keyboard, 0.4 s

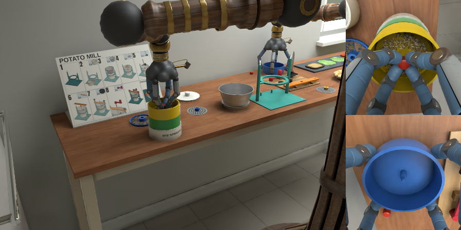R 594 603 1940, -1 100 0, -37 -1 -93, 121, tips 0 -71 179, 71 1 179, -1 70 179, -70 0 179. L -59 507 1199, 0 100 0, 92 0 -40, 15, tips 0 18 178, 17 0 179, 0 -17 179, -18 0 179. Base. Camera 642, -2 42 91, 100 4 0

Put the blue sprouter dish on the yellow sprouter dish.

R> x15 L> r1 z6 thumb 0 6 1 index 6 0 2 middle 0 -7 2 ring -8 0 2
